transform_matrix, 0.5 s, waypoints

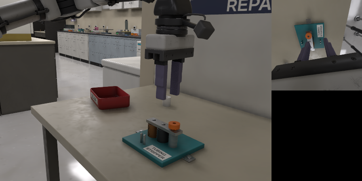R 551 -419 158, 0 0 -100, -99 11 0, 40. Camera 112 -655 292, 78 57 -26, 60 -80 2
matrix: -0.111 -0.994 0.003 0.551 -0.994 0.111 -0.003 -0.419 0.003 -0.003 -1.000 0.158; gripper: 0.040

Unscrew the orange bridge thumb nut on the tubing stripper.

matrix: 0.129 -0.992 0.007 0.588 -0.992 -0.129 -0.004 -0.421 0.005 -0.006 -1.000 0.113
